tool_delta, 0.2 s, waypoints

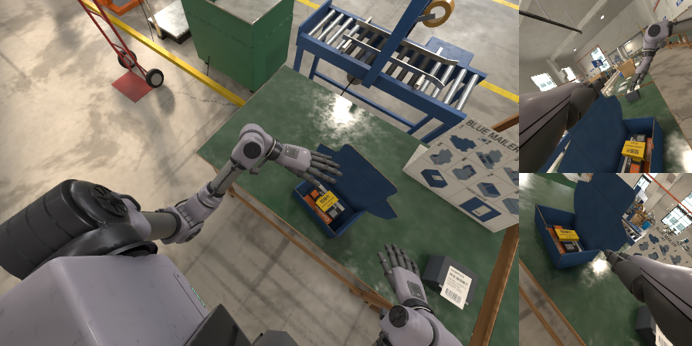R 394 716 -79, 0 100 0, 36 0 93, 29, tips 55 104 75, 30 143 97, 5 154 102, -20 145 98, -44 122 85. L 149 614 218, 44 87 -23, -85 49 21, 28, tips 56 -104 74, 30 -140 101, 5 -154 102, -20 -145 98, -44 -120 88. Base. Camera 1696, 0 93 36, 100 0 0

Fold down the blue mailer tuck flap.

R500500500500500500500t500500500i500500500m500500500r500499500l500500500 L482457516506506518499t500500501i500497496m500500500r500500500l499498497 B500500500
